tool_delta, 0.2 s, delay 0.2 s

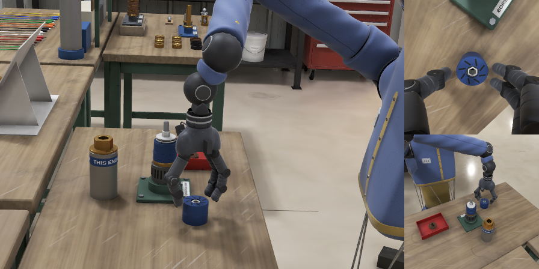R 17 680 1466, 0 100 0, 84 0 54, 71, tips 0 -48 177, 15 46 178, -15 46 178. Camera 750, 2 34 94, 100 -5 0

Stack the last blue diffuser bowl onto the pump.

R501499539500500500493t500504500i500495500m500495500
